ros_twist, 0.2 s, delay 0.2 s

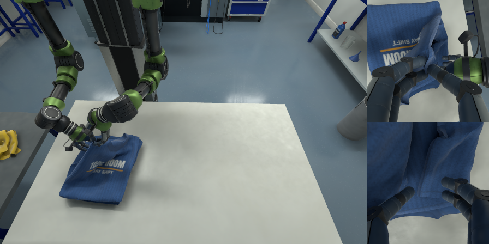R 418 -67 900, 6 6 -100, -2 -100 -7, 41, tips 0 -29 146, 12 28 146, -12 28 147. L 445 28 1045, 27 -41 -87, -29 -90 33, 0, tips 0 8 143, 12 -11 145, -12 -6 146. Base. Camera 766 426 1677, -58 -6 -81, -11 99 0

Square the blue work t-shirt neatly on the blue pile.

right_twist: {linear: {x: -0.018, y: 0.016, z: -0.011}, angular: {x: -0.07, y: 0.01, z: 0.01}}
right_gripper: {position: 0.041}
right_thumb: {thumb_x: 0.000, thumb_y: 0.000, thumb_z: 0.000}
right_index: {index_x: 0.000, index_y: 0.000, index_z: 0.000}
right_middle: {middle_x: 0.000, middle_y: 0.000, middle_z: 0.000}
left_twist: {linear: {x: 0.000, y: 0.000, z: 0.000}, angular: {x: 0.00, y: 0.00, z: 0.00}}
left_gripper: {position: 0.000}
left_thumb: {thumb_x: 0.000, thumb_y: 0.000, thumb_z: 0.000}
left_index: {index_x: 0.000, index_y: 0.000, index_z: 0.000}
left_middle: {middle_x: 0.000, middle_y: 0.000, middle_z: 0.000}
cmd_vel: {linear: {x: 0.000, y: 0.000}, angular: {z: 0.00}}
